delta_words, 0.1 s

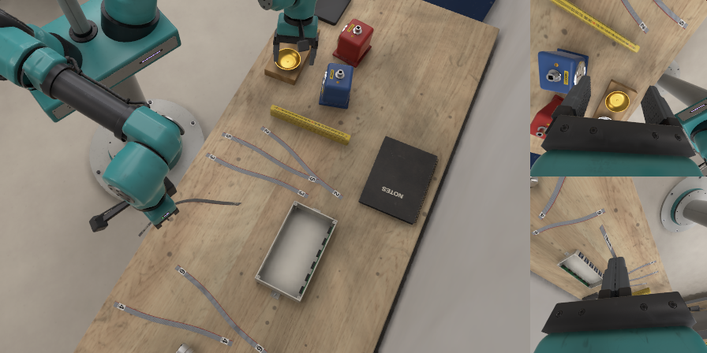R -215 890 298, 0 100 0, -68 0 73, 0. L 73 972 744, -4 95 -31, -99 -1 12, 80. Camera 1144, 0 92 39, 100 0 0

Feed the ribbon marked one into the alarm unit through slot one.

R right 15 up 2 away 23 ccw 23 L right 0
